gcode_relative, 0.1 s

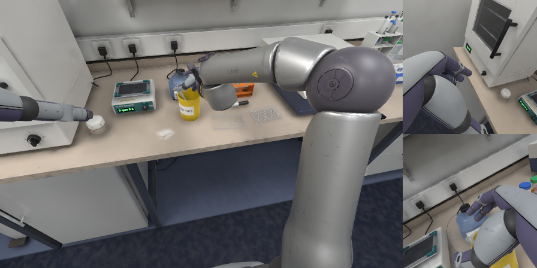R 651 -193 174, 67 56 -49, 67 -74 6, 71, tips 16 12 137, 27 100 138, 6 98 138, -11 28 70. L 286 100 389, 67 -29 -68, -31 -95 9, 106, tips 17 12 136, 28 -115 137, 5 -116 138, -18 -116 134. Camera 45 -30 546, 65 -26 -72, -37 -93 0

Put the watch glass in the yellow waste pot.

T1 G91 G1 X0.9 Y-7.2 Z-7.9 A1.7 B-0.2 C0.4 S55.9
